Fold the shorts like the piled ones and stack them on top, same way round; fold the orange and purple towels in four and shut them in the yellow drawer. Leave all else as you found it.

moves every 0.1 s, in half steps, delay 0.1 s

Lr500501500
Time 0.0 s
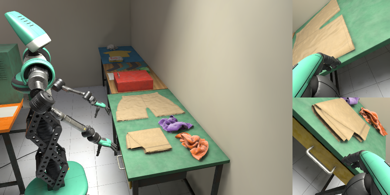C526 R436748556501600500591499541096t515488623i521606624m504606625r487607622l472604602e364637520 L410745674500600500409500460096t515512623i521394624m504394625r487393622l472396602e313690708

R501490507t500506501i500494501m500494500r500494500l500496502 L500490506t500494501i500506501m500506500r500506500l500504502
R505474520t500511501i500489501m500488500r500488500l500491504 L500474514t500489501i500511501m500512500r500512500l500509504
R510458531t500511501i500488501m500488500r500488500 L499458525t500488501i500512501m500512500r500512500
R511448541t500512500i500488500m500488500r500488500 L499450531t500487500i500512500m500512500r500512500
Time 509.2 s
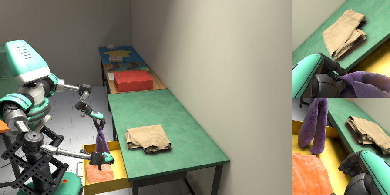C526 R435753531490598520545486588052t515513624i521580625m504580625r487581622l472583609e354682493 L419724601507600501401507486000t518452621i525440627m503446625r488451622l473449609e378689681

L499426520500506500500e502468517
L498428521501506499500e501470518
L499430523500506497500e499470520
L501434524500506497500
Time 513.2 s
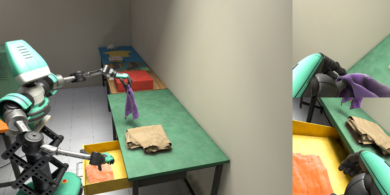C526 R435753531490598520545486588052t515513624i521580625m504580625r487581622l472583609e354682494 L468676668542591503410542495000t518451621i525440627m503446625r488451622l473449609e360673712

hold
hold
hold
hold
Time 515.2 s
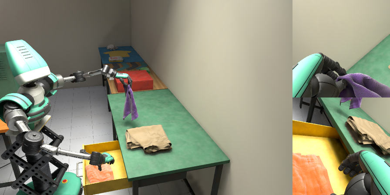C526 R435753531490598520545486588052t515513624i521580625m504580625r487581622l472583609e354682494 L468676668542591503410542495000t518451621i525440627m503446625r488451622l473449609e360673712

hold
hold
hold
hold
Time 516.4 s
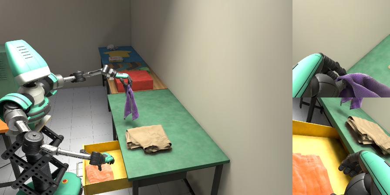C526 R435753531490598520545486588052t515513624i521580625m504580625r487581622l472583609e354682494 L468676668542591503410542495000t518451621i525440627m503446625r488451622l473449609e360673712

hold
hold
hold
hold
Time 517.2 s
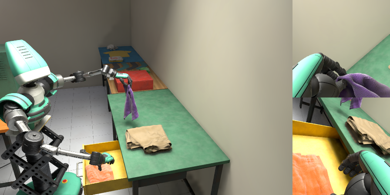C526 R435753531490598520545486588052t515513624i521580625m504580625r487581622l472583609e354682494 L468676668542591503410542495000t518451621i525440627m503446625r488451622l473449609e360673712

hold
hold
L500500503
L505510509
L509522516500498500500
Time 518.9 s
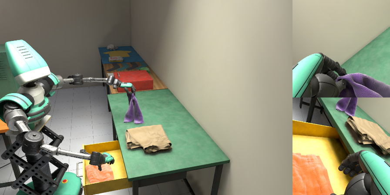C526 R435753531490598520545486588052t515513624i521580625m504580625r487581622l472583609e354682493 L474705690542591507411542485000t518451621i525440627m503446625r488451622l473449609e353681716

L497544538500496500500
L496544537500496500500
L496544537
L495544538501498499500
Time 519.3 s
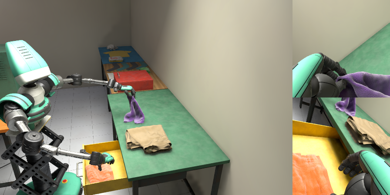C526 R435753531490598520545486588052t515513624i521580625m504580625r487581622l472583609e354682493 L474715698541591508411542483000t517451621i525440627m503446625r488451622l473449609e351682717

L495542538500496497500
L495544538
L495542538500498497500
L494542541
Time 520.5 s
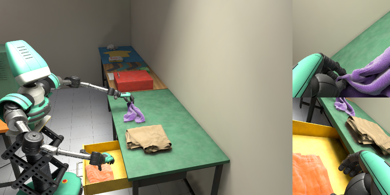C526 R435753531490598520545486588052t515513624i521580625m504580625r487581622l472583609e354682493 L469742724545589511413546480000t517451621i525440627m503446625r488451622l473449609e345688719

L490532548500500497500
L487532545
L488526536
L494516525
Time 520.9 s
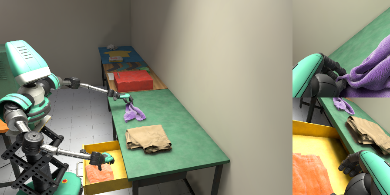C526 R435753531490598520545486588052t515513624i521580625m504580625r487581622l472583609e354682493 L467749733546588511414547480000t517451621i525440627m503446625r488451622l473449609e344690718

L497508514
hold
hold
hold
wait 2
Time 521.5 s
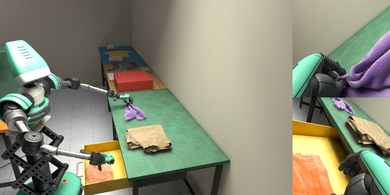C526 R435753531490598520545486588052t515513624i521580625m504580625r487581622l472583609e354682493 L467750735546588511414547480000t517451621i525440627m503446625r488451622l473449609e344691718

Lt501481489i495521491m502507496r499497500l499497501
Lt499502498i496506496m501494499r499489501l498490502
Lt498525503i497489499m501485500r500479501l499476501
Lt497532504i498485499m501481500r500477501l501476499
Lt497535503i497484498m501482500r501485499
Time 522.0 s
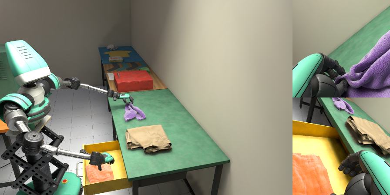C526 R435753531490598520545486588052t515513624i521580625m504580625r487581622l472583609e354682493 L467750735546588511414547480022t516469624i523431626m504433625r487432623l471429611e344691718

Lt499516501i498491499m501488500r501491499l501492499
Lt500504500i498497500m500495501r500495499
hold
L499498499t500498500
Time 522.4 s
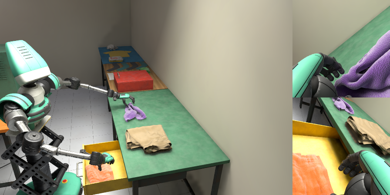C526 R435753531490598520545486588052t515513624i521580625m504580625r487581622l472583609e354682493 L467750735546588511414547480047t515484624i521423625m504423626r487423622l472421610e344691718

L500494500
L500492500
L500492500
L500492500
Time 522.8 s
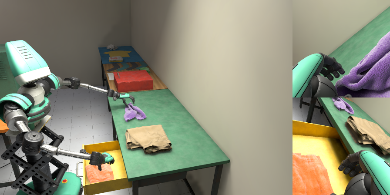C526 R435753531490598520545486588052t515513624i521580625m504580625r487581622l472583609e354682493 L467749735546588511414547480046t515484624i521423626m504423626r487422622l472421610e344690719

L500492500
L500492500
L500492500
L500492500
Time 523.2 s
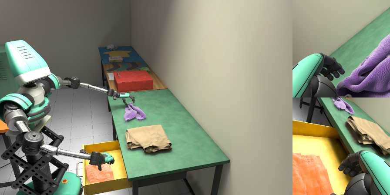C526 R435753531490598520545486588052t515513624i521580625m504580625r487581622l472583609e354682493 L467747735546588511414547480046t515484624i521423626m504423626r487422622l472421610e344689719

L499492499
hold
L499498501
hold
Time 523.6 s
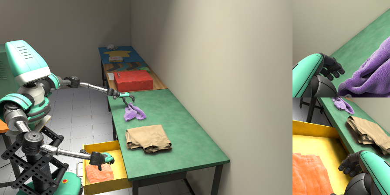C526 R435753531490598520545486588052t515513624i521580625m504580625r487581622l472583609e354682493 L467746735546588511414547480046t515484624i521423626m504423626r487422622l472421610e344688719

L500498500
Ll500499500
L497486497t500505500i500495500m500495500r500495500l500494500
L493468496500500503500
L489448494498500507500e490450518
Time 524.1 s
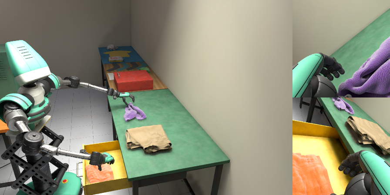C526 R435753531490598520545486588052t515513624i521580625m504580625r487581622l472583609e354682493 L466744735545588511414547480050t515486624i521421626m504421626r487420622l472417610e343686721

L482434492497500508500
L478428488498502510500
L475434482498508513500
L477434475497512514500
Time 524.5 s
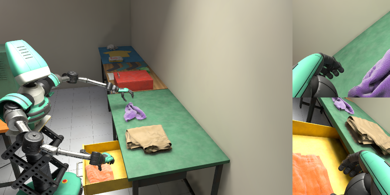C526 R435753531490598520545486588052t515513624i521580625m504580625r487581622l472583609e354682493 L462729732539592509410540481055t515488624i521418626m504418626r487418622l472415610e338676725

L480434467497516517500
L482434454498518518500
L483438447498518516500
L482444443498518516500
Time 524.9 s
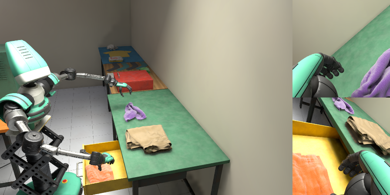C526 R435753531490598520545486588052t515513624i521580625m504580625r487581622l472583609e354682493 L457715723528596504404529492055t515488624i521418626m504418626r487418622l472415610e336671726

L483448441497518517500
L482458440498516518500
L482466440499514517500
L481472439500512514500
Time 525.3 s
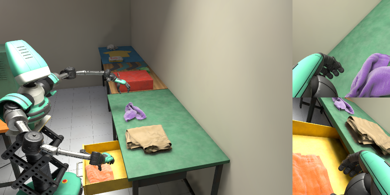C526 R435753531490598520545486588052t515513624i521580625m504580625r487581622l472583609e354682493 L453707712518598500402518502055t515488624i521418626m504418626r487418622l472415610e337670726

L478474436500508514500
L477476434501508513500
L477478431502508514500
L478482427501508516500
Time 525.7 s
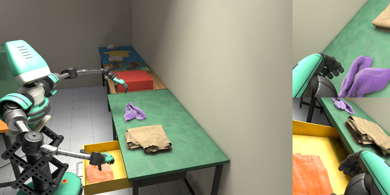C526 R435753531490598520545486588052t515513624i521580625m504580625r487581622l472583609e354682493 L448702698508600500401508509055t515488624i521418626m504418626r487418622l472415610e341669724

L478486424500508514500
L481492433501506513500e523494489
L485496451501504510500
L491498473500504506500
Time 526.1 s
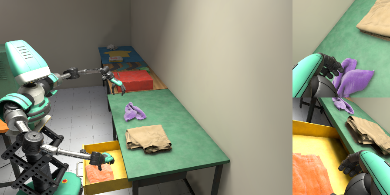C526 R435753531490598520545486588052t515513624i521580625m504580625r487581622l472583609e354682493 L443699683498600501401498514055t515488624i521418626m504418626r487418622l472415610e345668722

L496500490
hold
L500500500
Lt500498500i500501500m500501500r500501500l501499500
L496502487i500502500r500502500l500502500
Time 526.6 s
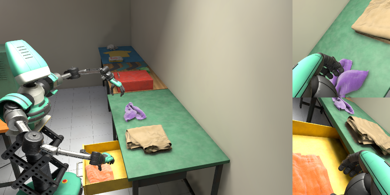C526 R435753531490598520545486588052t515513624i521580625m504580625r487581622l472583609e354682493 L442699681497600501401496516055t515488624i521418626m504418626r487418622l472415610e346668722

L493506469l500502500
L490514449i500501500
L488518435
L485522426499500501500
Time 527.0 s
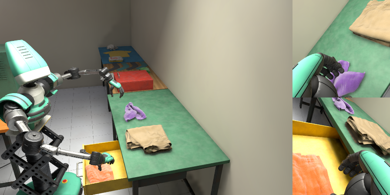C526 R435753531490598520545486588052t515513624i521580625m504580625r487581622l472583609e354682493 L441702673497600501401496516052t515487624i521420626m504419626r487419622l472417610e348670721

L485524423
L487524425
L487526427499500501500
L488528429e528510480
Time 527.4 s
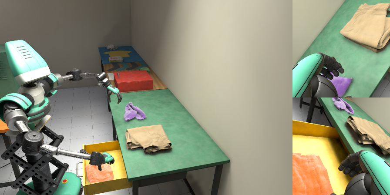C526 R435753531490598520545486588052t515513624i521580625m504580625r487581622l472583609e354682493 L438707656496600500401496516052t515486624i521420626m504419626r487419622l472417610e354672717

L488530429e529508478
L489530430497500500500e531510474
L489532430e532516470
L491532432e532514470
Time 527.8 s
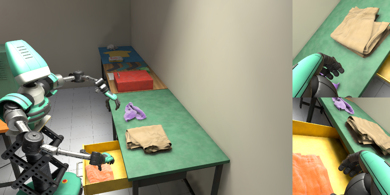C526 R435753531490598520545486588052t515513624i521580625m504580625r487581622l472583609e354682493 L435713641495600499401495516052t515486624i521420626m504419626r487419622l472417610e361675711

L492534433
L494536435499500501500
L495536433
L494538435499498501500
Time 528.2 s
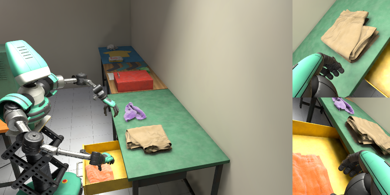C526 R435753531490598520545486588052t515513624i521580625m504580625r487581622l472583609e354682493 L434721627494600498401495515052t515486624i521420626m504419626r487419622l472417610e368679703

L495538433
L496540432
L496544432499500501500
L498546433499498501500
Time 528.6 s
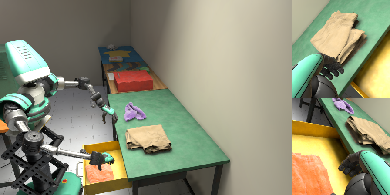C526 R435753531490598520545486588052t515513624i521580625m504580625r487581622l472583609e354682493 L433731610493600497401494515052t515486624i521420626m504419626r487419622l472417610e374684693

L499548435497498500500e521520447
L498550436497498500500e519518447
L499550438499498501500
L499552441
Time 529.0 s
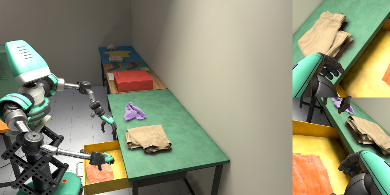C526 R435753531490598520545486588052t515513624i521580625m504580625r487581622l472583609e354682493 L433740598492600496401493513052t515486624i521420626m504419626r487419622l472417610e378689681

L499554443499500501500
L500556448497498500500
L500558453
L500558459
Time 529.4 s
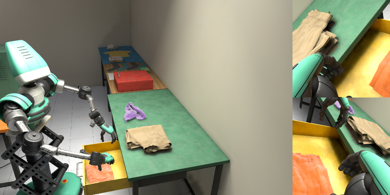C526 R435753531490598520545486588052t515513624i521580625m504580625r487581622l472583609e354682493 L433752586491599495401492512052t515486624i521420626m504419626r487419622l472417610e379695669

L501560463499500501500
L502564468e494520456
L501568472e493520457
L501572475e487524457
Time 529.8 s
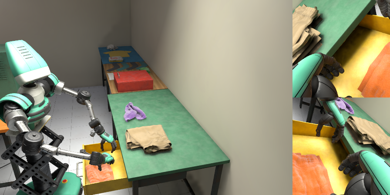C526 R435753531490598520545486588052t515513624i521580625m504580625r487581622l472583609e354682493 L433766578490599495401491512052t515486624i521420626m504419626r487419622l472417610e378700660

L499576479e484528457
L501564483
L500548489
L500528494
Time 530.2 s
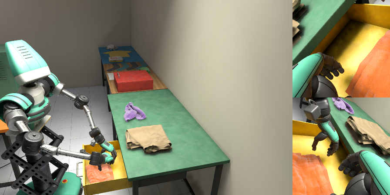C526 R435753531490598520545486588052t515513624i521580625m504580625r487581622l472583609e354682493 L433781574490599495401491512052t515486624i521420626m504419626r487419622l472417610e375705651

hold
L500502500
hold
hold
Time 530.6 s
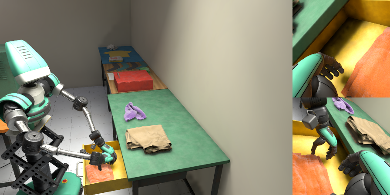C526 R435753531490598520545486588052t515513624i521580625m504580625r487581622l472583609e354682493 L434784573490599494401491512052t515486624i521420626m504419626r487419622l472417610e374705650

L500502500
L500508500
L499516499
L499522499
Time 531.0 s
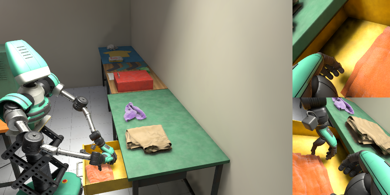C526 R435753531490598520545486588052t515513624i521580625m504580625r487581622l472583609e354682493 L434785573490599494401491512052t515486624i521420626m504419626r487419622l472417610e373706649

L500526500
L499526499
L499522499
L500516500
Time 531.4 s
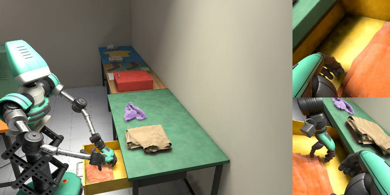C526 R435753531490598520545486588052t515513624i521580625m504580625r487581622l472583609e354682493 L433790573490599494401491512052t515486624i521420626m504419626r487419622l472417610e372708646

L500508500
hold
hold
Li500501500m500501500r500501500l500499500
L500500500t500495500i500505500m500506500r500505500l500503500
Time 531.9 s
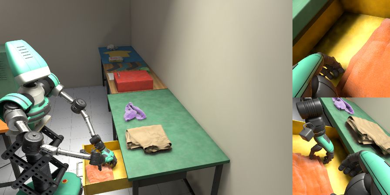C526 R435753531490598520545486588052t515513624i521580625m504580625r487581622l472583609e354682493 L433792573490599494401491512052t515486624i521420626m504419626r487419622l472416610e371709646

L500502500
L497502500i500505500m500506500r500505500
L496500501t500496500i500506500m500506500r500505500l500503500
L494500503t500496500i500506500m500506500r500505500l500503500
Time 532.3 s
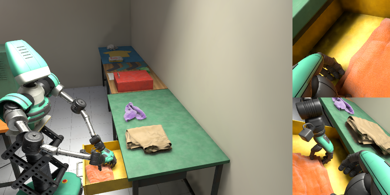C526 R435753531490598520545486588052t515513624i521580625m504580625r487581622l472583609e354682493 L433792573491599494401491512040t515482624i521426626m504426626r487426622l472420610e371709646

L493500501t500496500i500506500m500506500r500505500l500503500
Lt500496500i500506500m500506500r500505500l500503500
L496500501t500496500i500506500m500506500r500505500l500503500
L494500503t500496500i500506500m500506500r500505500l500504500
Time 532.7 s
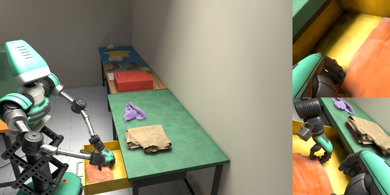C526 R435753531490598520545486588052t515513624i521580625m504580625r487581622l472583609e354682493 L432792573490599494401491512029t515477624i521434626m504434626r487432622l472424610e371709647

L493500501t500495500i500506500m500506500r500505500l500504500
L494500500t500495500i500506500m500506500r500505500l500504500
L494500500t500495500i500506500m500506500r500506500l501505500
L496500501t500495500i500507499m500506499r500506500l501505500
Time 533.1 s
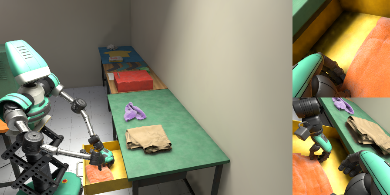C526 R435753531490598520545486588052t515513624i521580625m504580625r487581622l472583609e354682493 L431792573490599494401491512016t515472625i521440626m504441626r487438622l472429610e371709648

L494500503t500495500i500507499m500507499r500506500l500506500
L493500501t500495500i500507500m500506500r500506500l500506500
L494500500t499494500m500505500r500506500l500506500
L494500500t499494500i500507499m500506500r500506500l500506500
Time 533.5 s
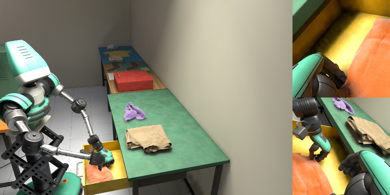C526 R435753531490598520545486588052t515513624i521580625m504580625r487581622l472583609e354682493 L430792573491599494401491512006t515468625i521446627m504448626r487446622l472437610e371710649

L493500501t500493499i500507498m500506499r500506500l500506500
Lt500494499i500504499m500503499r500506500l500507500
L496500501t501481494i499512496m501506497l500510500
L493500501t503468487i498518492m501509494l500509499
